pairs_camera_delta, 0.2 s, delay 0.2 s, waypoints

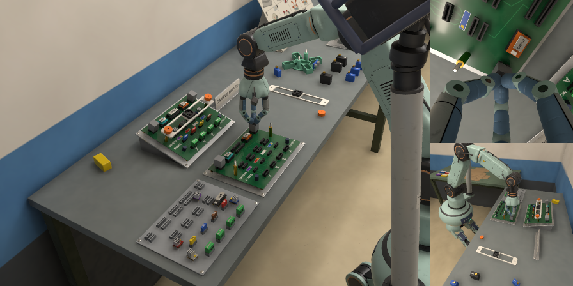R 122 -76 1384, 5 81 58, -84 -28 47, 0, tips 0 -8 147, 7 4 146, -7 4 146. Base. Camera 820, -6 -81 -59

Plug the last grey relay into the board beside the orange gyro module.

position x=+1 y=+12 z=+9 grip=-1 thumb thumb_x=+0 thumb_y=+4 thumb_z=-2 index index_x=-2 index_y=-1 index_z=-1 middle middle_x=+2 middle_y=-1 middle_z=-1 | base forward=+0 left=+0 turn_left=+0.0
